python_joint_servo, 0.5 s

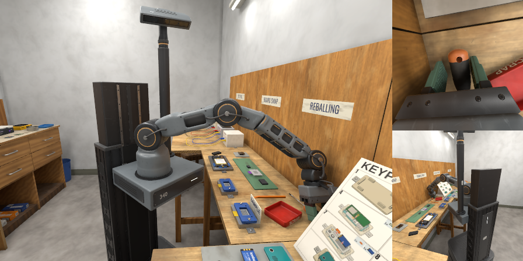R joints -30 65 60 -30 50 -90, 636 246 19, 31 -26 -91, -67 -74 -2, 46. Torso joints 487. Base. Camera 678 -438 434, -64 73 -22, 75 66 1
arm.servo_j([-0.519, 1.128, 1.049, -0.520, 0.879, -1.570])
arm.gripper.move(0.046)
torso.move(0.487)
base.move(0.000, 0.000, 0.000)

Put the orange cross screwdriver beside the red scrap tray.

arm.servo_j([-0.534, 1.027, 1.151, -0.595, 0.890, -1.511])
arm.gripper.move(0.047)
